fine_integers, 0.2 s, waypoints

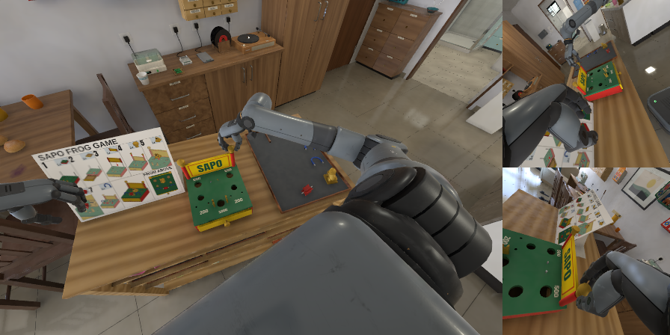R 566 -239 1056, 0 0 -100, 70 71 0, 22, tips 16 26 123, 25 64 125, 6 64 124, -13 40 62. L 514 256 1157, -2 0 -100, -17 98 0, 35, tips 17 -21 123, 26 -72 125, 6 -73 124, -15 -73 121. Base. Head -33 54. Camera 111 -40 1597, 49 -32 -81, -55 -84 0
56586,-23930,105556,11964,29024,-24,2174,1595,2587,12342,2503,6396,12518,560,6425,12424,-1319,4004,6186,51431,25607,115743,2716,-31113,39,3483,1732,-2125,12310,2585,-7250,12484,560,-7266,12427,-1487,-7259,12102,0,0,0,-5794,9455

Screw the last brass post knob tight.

56667,-23904,105519,22820,21495,15,754,1797,3896,12041,2404,5511,12224,560,5902,12292,-1323,4105,5798,51474,25598,115733,2719,-31117,31,3484,1740,-2111,12311,2574,-7131,12482,560,-7303,12426,-1492,-7234,12118,-1,-1,2,-5780,9449
